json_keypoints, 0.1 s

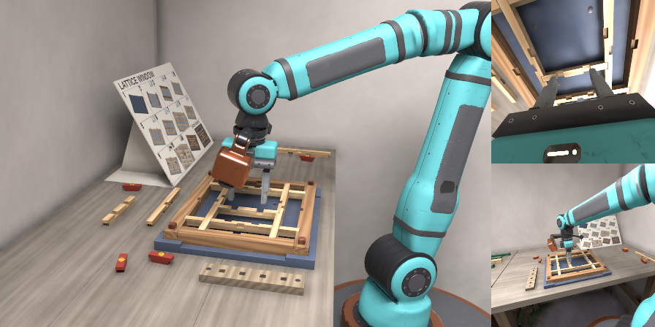R 446 141 868, 0 0 -100, -99 11 0, 60. Camera 398 1089 1264, 5 -95 -32, -100 -7 4
{"arm": {"points": [446.0, 140.8, 988.1, 485.8, 136.1, 868.1, 406.0, 145.0, 868.1]}}

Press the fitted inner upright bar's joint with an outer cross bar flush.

{"arm": {"points": [418.8, 143.3, 981.8, 460.8, 138.7, 862.5, 381.1, 147.6, 861.1]}}
